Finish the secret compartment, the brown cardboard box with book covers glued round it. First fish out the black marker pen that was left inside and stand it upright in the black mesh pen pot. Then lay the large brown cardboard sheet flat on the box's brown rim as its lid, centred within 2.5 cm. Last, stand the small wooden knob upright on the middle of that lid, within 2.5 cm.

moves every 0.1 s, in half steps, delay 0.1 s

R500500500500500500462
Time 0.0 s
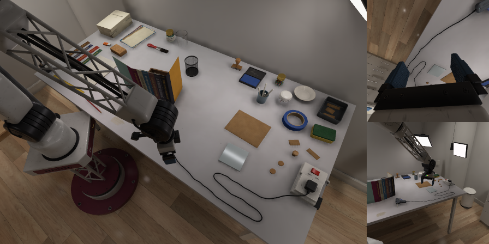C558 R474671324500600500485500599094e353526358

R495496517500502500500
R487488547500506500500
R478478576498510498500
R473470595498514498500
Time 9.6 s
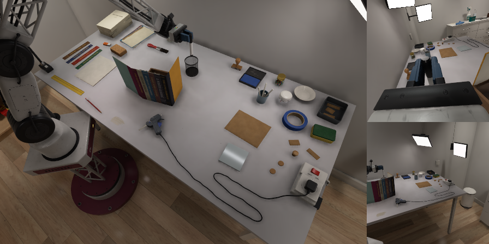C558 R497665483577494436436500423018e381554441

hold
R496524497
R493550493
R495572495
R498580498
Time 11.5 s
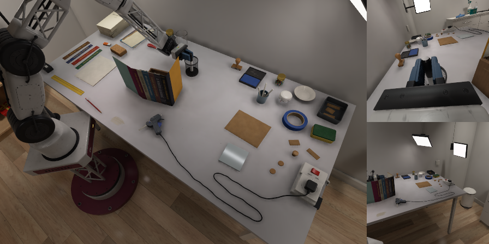C558 R496695482577494436436500423025e392570452

R500500500500500500540
R500500500500500500540
hold
hold
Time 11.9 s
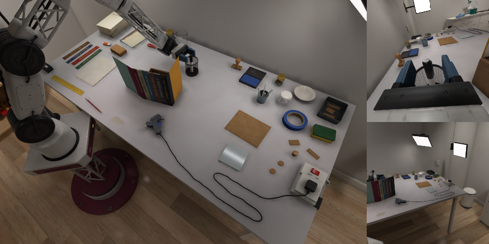C558 R496695482577494436436500423058e392570452

hold
hold
hold
hold
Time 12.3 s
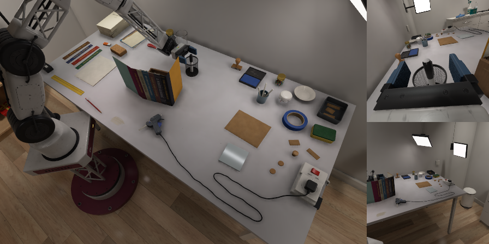C558 R496695482577494436436500423087e392570452

hold
R493470505
R489436508
R489408506502504502500
R497402493501510508500
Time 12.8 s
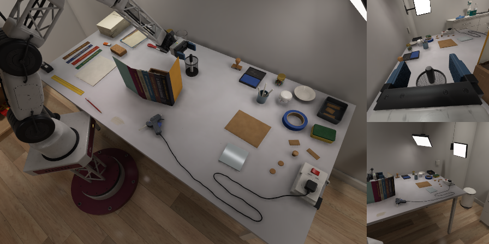C558 R494686483577494436436500423087e389566450

R520418465503520521500
R543446432507530531500
R558474414510534540500
R565496409511534544500
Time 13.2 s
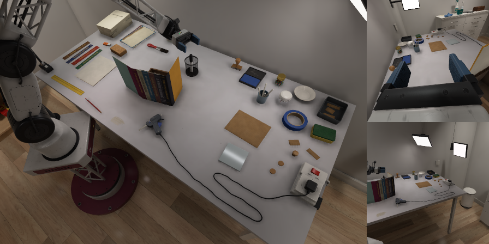C558 R500671474565509424425490435087e384556441

R565514407513530545500
R565520409518528543500
R564522411522524542500
R564524413526520542500
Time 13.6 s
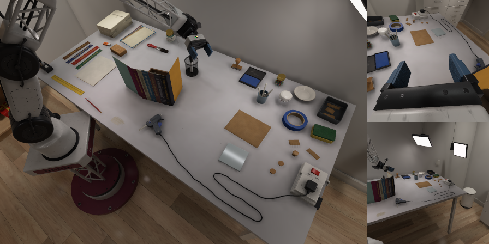C558 R514674454539535415419470450087e393555431

R566524413530516539500
R566524413533514535500
R566524413536510532500
R568522415538508530500
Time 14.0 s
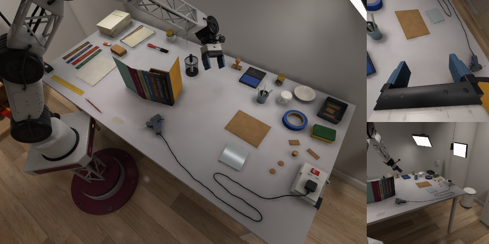C558 R528680435516562423423459451087e404557420

R567524417538504526500
R567522417541502521500
R567522417542500517500
R569520418543498513500
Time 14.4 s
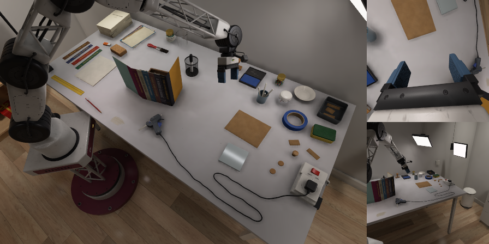C558 R542685418501583444429461442087e414560407

R569522418543496507500
R571524418542494502500
R569528420540492500500
R566540423541492498500
